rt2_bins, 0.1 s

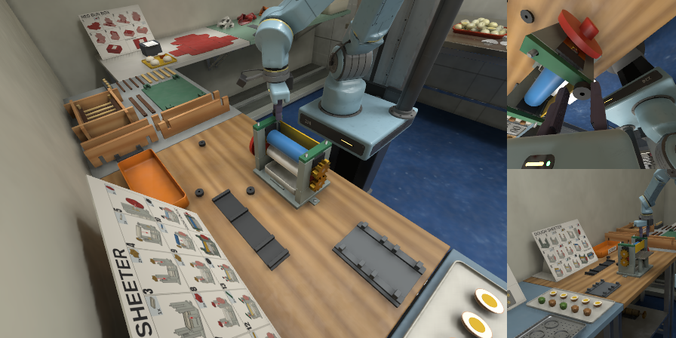R 413 12 196, 0 2 -100, -54 -84 -2, 34. Base. Camera 815 449 539, -41 -58 -70, -78 62 -6

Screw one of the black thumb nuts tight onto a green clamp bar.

0 129 127 128 129 126 152 135 128 128 128
